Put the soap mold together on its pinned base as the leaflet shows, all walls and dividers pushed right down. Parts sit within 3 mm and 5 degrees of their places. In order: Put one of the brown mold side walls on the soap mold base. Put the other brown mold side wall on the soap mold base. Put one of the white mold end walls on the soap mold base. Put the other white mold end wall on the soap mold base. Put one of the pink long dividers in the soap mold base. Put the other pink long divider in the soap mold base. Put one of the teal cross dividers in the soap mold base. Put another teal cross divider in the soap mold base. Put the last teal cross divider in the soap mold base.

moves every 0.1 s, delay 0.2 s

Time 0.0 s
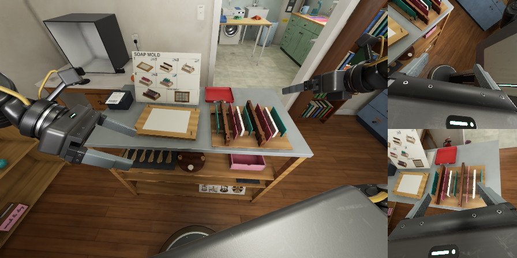C548 R585565352477566571597508524110e650529268 L465567296578562505529471409110e359554275

hold
B501500503
B502500512
B504500525
R498500501 B506500538
B509500549
L497500500 B510501558
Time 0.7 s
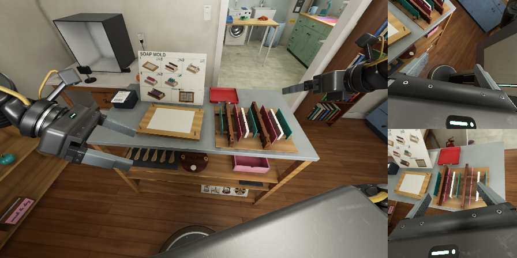C548 R585565352477566571597508524110e651529266 L465567296578562505529471409110e359554277

R498500501 L498500500 B512501567
B512501573
B513501576
B514501580
B514501579
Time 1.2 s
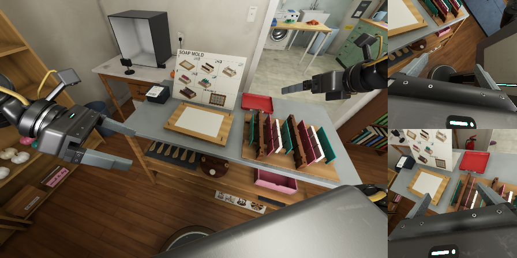C548 R585565353477566571597508524110e652528264 L465567296578562505529471409110e360554278

B513501577
B513501574
B512501567
B510501559
B509501549
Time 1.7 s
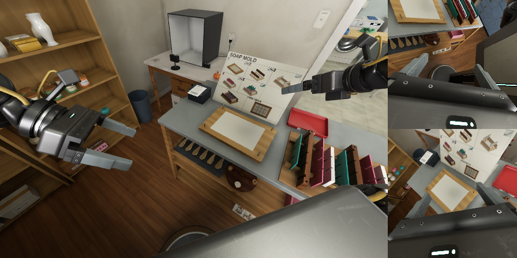C548 R585565353477566571597508524110e652528265 L465567296578562505529471409110e360554277

B507500539
R502500499 B505500527
B502500515
R502499498 L502500499 B504500505
B514500500
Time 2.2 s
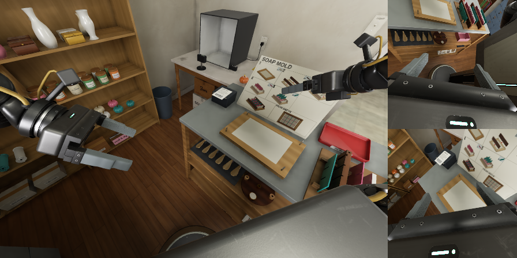C548 R585565353477566571597508524110e651529268 L465567296578562505529471409110e359554275

L501500501 B528500499
B541500499
B551500499
B559500499
B562500499
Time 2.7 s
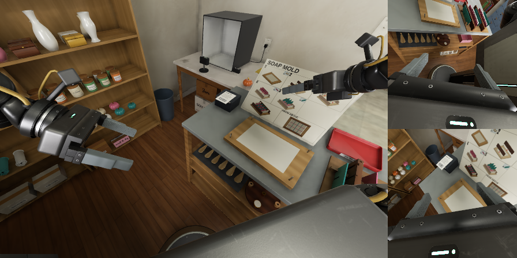C548 R585565352477566571597508524110e650529268 L465567296578562505529471409110e359554275

B560500499
B555500500
B546500500
B533500500
B518500500
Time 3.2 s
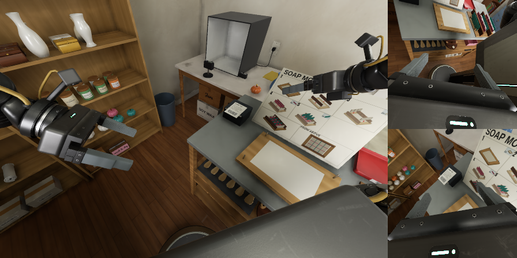C548 R585565352477566571597508524110e651529265 L465567296578562505529470409110e360554272

B506500498
B500500492
B499500482
B499500471
R501502502 B500500461
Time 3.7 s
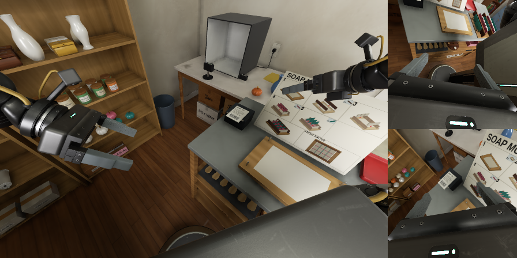C548 R585565353477566571597508524110e650529270 L465567296578562505529471409110e359554275

L501500501 B500500452
B500500444
R502499498 B500500436
B500500430
B500500425
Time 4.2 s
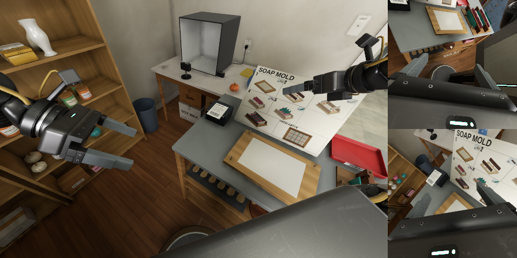C548 R585565352477566571597508524110e649529272 L465567296578562505529471409110e358554272

R500500500 B500500421
L501500500 B500500419
B500500418
B500500418
R500500499 B500500419
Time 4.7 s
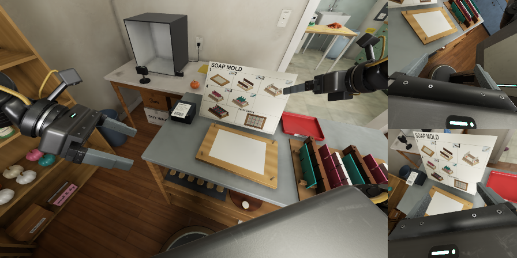C548 R586565352477566571597508524110e649529272 L465567296578562505529471409110e358554270

B500500421
B500500425
B500500430
B500500435
R499500500 B500500442
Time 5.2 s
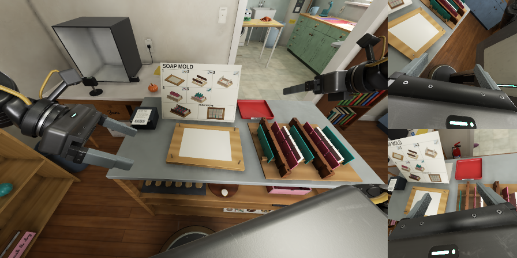C548 R586565352477566571597508524110e649529271 L465567296578562505529471409110e358554271

B500500450
B500500460
R499499500 B500500470
R498499501 L498500499 B500500479
B500500489
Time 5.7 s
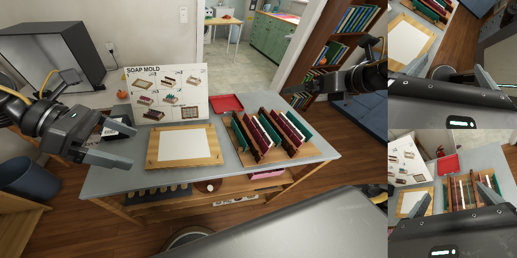C548 R585565352477566571597508524110e650529269 L465567296578562505529471409110e358554273

R498500501
hold
hold
hold
R500500500500500500460 L499500500
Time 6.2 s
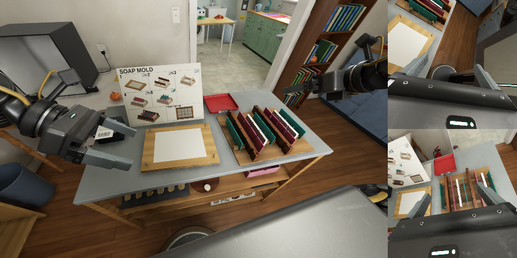C548 R585565353477566571597508524110e650529268 L465567296578562505529471409110e359554275

R500500500500500500460 L492500503500497500500
R500500500500500500460 L482500506500493500500
R499499499500500500460 L467500509500488500500
R499499499500500500460 L454500510500484500500
R499499499500500500464 L444499510500481500500
L440500507500479500500
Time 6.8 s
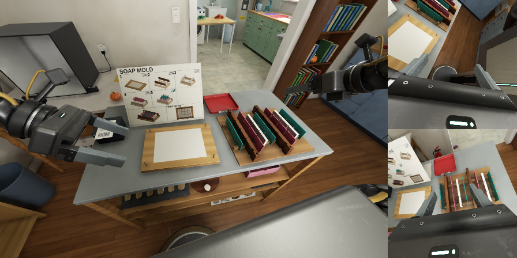C548 R585565352477566571597508524072e650529268 L458567298577562512537471412110e354555268

L442500503500480500500
R501500500 L448500500500481500500
L460500499500486500500
L473500498500490501500
R501501500 L486500499500495501500
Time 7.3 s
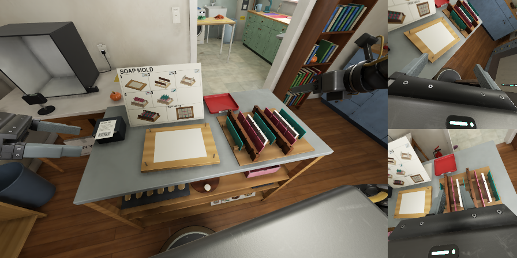C548 R585565353476566571597508524036e651529269 L430567301569562537564470430110e343556239

R500501501
hold
hold
hold
hold
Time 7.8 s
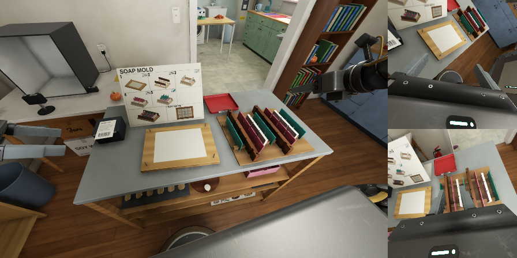C548 R585565353477566571597508524036e650529269 L422567301565562543571471436110e341555230

R502501501
R504504503499501501500
R507507505498502502500 L500500500
R510511507497503503500
R512514509497503503500e504518505
R513519511496503503500e504522508
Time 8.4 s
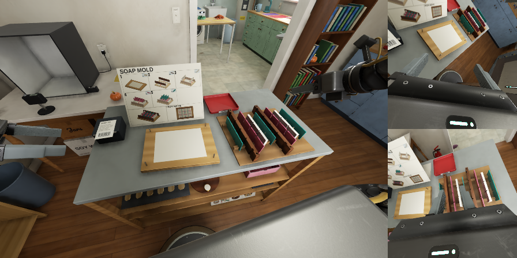C548 R587567354477567570597511522036e651532269 L422567301565562543571471436110e341555230

R512523513495503504500e503524511
R512527515493503504500e501524515
R510530515493502503500e500525517
R507534516492501501500e499522520
R504535516492500500500e497521524
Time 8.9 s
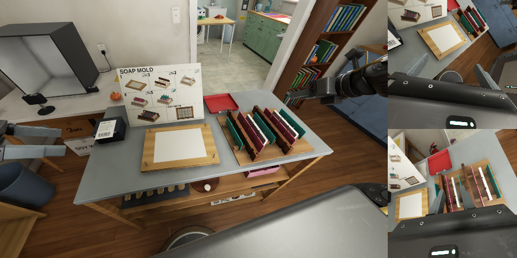C548 R592577360475571566597518517036e652541273 L422567301565562543571471436110e341555230

R503537516491499499500e495519526
R502536516491499498500e494516526
R501535514491498497500
R500534513492497495500
R501530512493497494500
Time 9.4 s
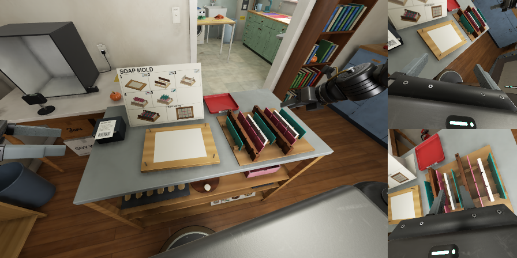C548 R595594368475580555597520515036e650551285 L422567301565563543571471436110e341555230

R503526511493497493500
R505522510493497492500
R506518509494497491500
R506514508495498492500
R507510506496498493500
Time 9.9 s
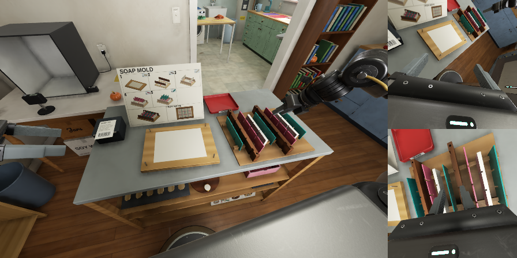C548 R596609374481589542598512518036e645558298 L422567301565563543571471436110e341555230

R507507505497498493500
R506505504498499494500
R504503503499500496500
hold
hold
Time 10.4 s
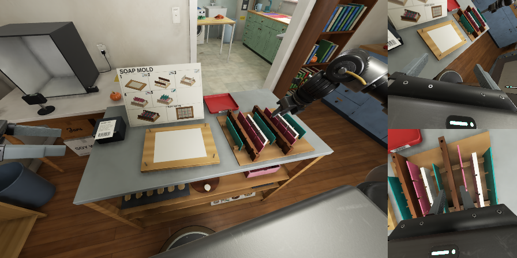C548 R599615377491593535598502521036e640559306 L422567301565563543571471436110e341555230

R501500500
Re501487499
hold
hold
hold
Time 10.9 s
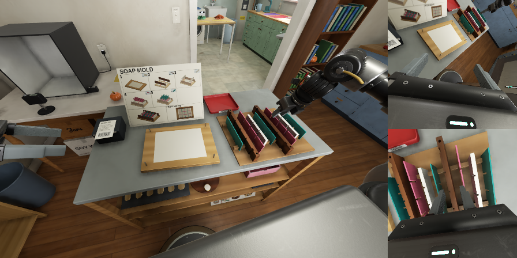C548 R600615378493593535598500521036e640558306 L422567301565562543571471436110e341555230

R501499499
hold
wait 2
R499501500e501496500
R497502501
R495505501
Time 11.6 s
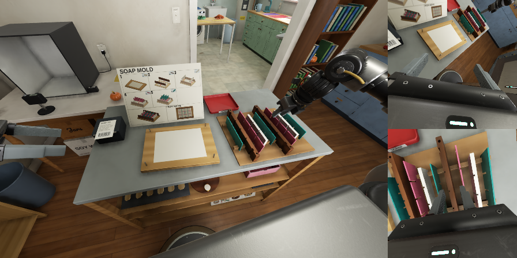C548 R600615377493593535598500521036e640558306 L422567301565563543571471436110e341555230

R494509502
R495515502
R497521502
R499527500e502502498
R500529500e502506496
